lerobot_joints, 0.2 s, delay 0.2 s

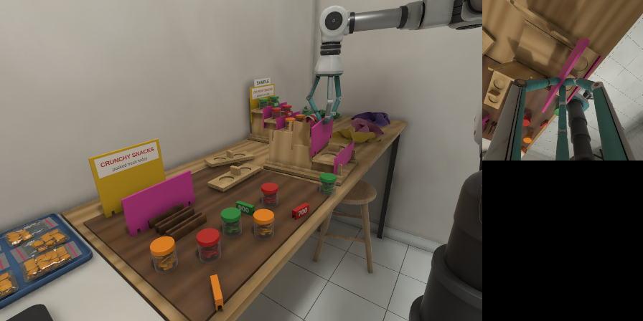R joints 63 82 -65 109 -94 88 23, 409 -393 171, 1 2 -100, -100 -6 -1, 1, tips 0 -11 199, 2 2 198, -5 3 197. Torso joints 412. Base. Camera 73 414 370, 62 -70 -36, -76 -65 -6
{"j1.pos": 62.6, "j2.pos": 82.3, "j3.pos": -65.0, "j4.pos": 109.3, "j5.pos": -94.1, "j6.pos": 87.6, "j7.pos": 22.8, "grip.pos": 1, "thumb_x.pos": 0.0, "thumb_y.pos": -11.3, "thumb_z.pos": 198.6, "index_x.pos": 2.4, "index_y.pos": 1.9, "index_z.pos": 198.3, "middle_x.pos": -5.5, "middle_y.pos": 2.8, "middle_z.pos": 197.4, "t1.pos": 412.3, "forward.pos": 0.0, "left.pos": 0.0, "turn_left.pos": 0.0}

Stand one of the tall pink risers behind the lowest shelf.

{"j1.pos": 63.3, "j2.pos": 82.4, "j3.pos": -64.4, "j4.pos": 109.4, "j5.pos": -93.6, "j6.pos": 88.9, "j7.pos": 22.9, "grip.pos": 5, "thumb_x.pos": 0.0, "thumb_y.pos": 4.2, "thumb_z.pos": 192.5, "index_x.pos": -11.7, "index_y.pos": -13.6, "index_z.pos": 190.1, "middle_x.pos": 9.7, "middle_y.pos": -5.8, "middle_z.pos": 190.2, "t1.pos": 412.3, "forward.pos": 0.1, "left.pos": 0.1, "turn_left.pos": 0.0}
